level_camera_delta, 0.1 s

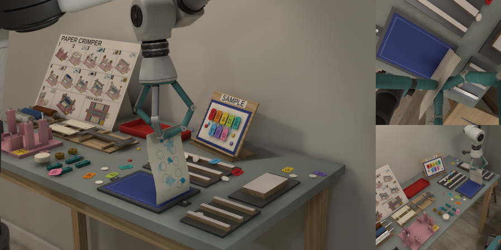R -49 386 1089, 10 99 -8, 77 -13 -62, 0, tips 0 -6 167, 5 4 168, -6 4 167. Base. Camera 510, 0 29 96, 100 0 0

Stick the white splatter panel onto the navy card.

R487506510500500500499t500503498i496496497m504498497
